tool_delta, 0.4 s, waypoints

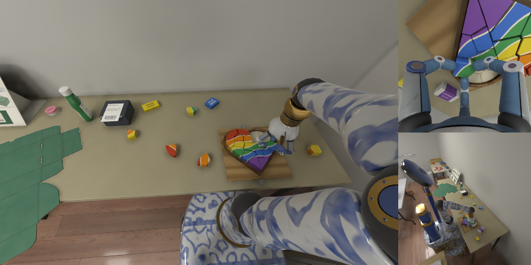R 280 491 296, 1 100 0, -56 1 83, 34, tips 0 -26 133, 22 12 133, -20 12 133. Base. Camera 535, 0 81 59, 100 0 0

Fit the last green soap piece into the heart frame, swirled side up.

R502500509500500500485t500505498i495496497m504497497 B500500500
